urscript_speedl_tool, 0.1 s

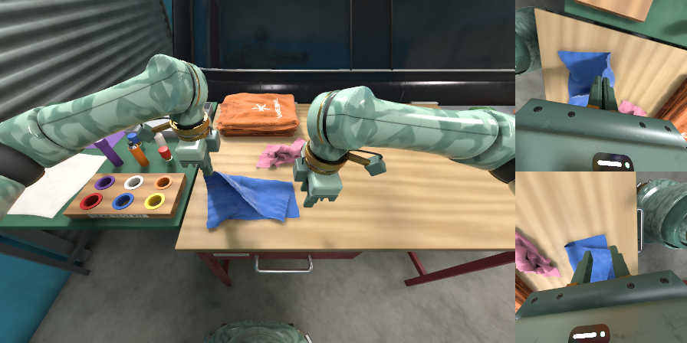R 116 340 224, 0 100 6, 0 6 -100, 32. L -127 325 291, 0 100 5, 0 -5 100, 2. Base. Head 0 49. Camera 1250, 0 75 66, 100 0 0

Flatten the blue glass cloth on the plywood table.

speedl(in_tool([0.000, 0.000, 0.000, 0.00, 0.00, 0.00]), a=5) # right
rq_move(181) # right
speedl(in_tool([-0.002, -0.046, 0.055, -0.18, 0.00, 0.00]), a=5) # left
rq_move(255) # left
set_base([0.000, 0.000, 0.00])
set_head([0.00, 0.00])
